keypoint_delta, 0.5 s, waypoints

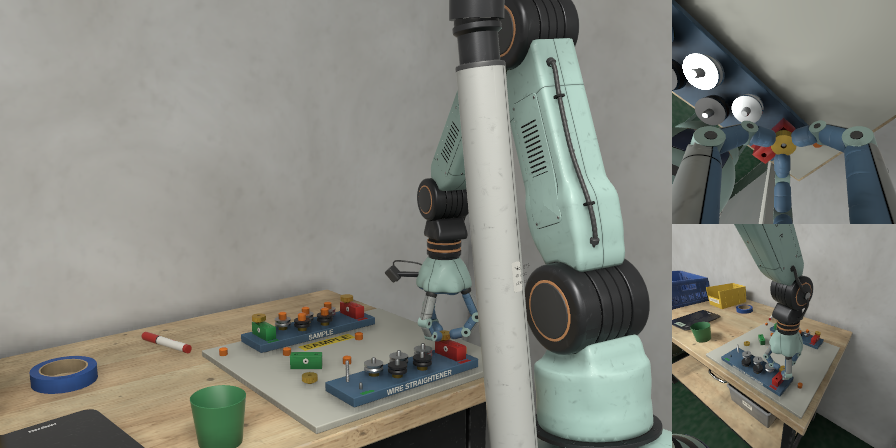R 181 451 1247, 0 100 -1, 66 1 75, 21, tips 0 -19 132, 16 9 132, -17 8 132. Base. Camera 509, 0 19 98, 100 2 0

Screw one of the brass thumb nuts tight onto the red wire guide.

R499500502504500538501499463t500508495i488495492m513494492 B500500500
